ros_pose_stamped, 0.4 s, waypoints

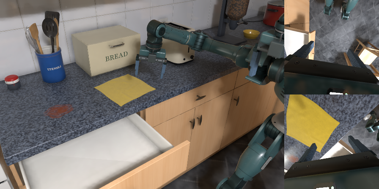R 384 -541 1016, 9 -9 -99, -78 61 -13, 104. L 351 -31 1201, 0 0 -100, 0 100 0, 110. Camera 949 217 1503, -48 -69 -54, -82 57 -1
right_pose: {position: {x: 0.3843, y: -0.5410, z: 1.0158}, orientation: {x: -0.435, y: 0.898, z: -0.061, w: 0.023}}
right_gripper: {position: 0.1040}
left_pose: {position: {x: 0.3513, y: -0.0312, z: 1.2011}, orientation: {x: -0.001, y: 1.000, z: -0.001, w: 0.000}}
left_gripper: {position: 0.1100}

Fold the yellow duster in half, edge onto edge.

right_pose: {position: {x: 0.3687, y: -0.5517, z: 1.0014}, orientation: {x: -0.432, y: 0.901, z: -0.027, w: 0.014}}
right_gripper: {position: 0.0630}
left_pose: {position: {x: 0.3514, y: -0.0312, z: 1.2014}, orientation: {x: -0.001, y: 1.000, z: 0.000, w: 0.000}}
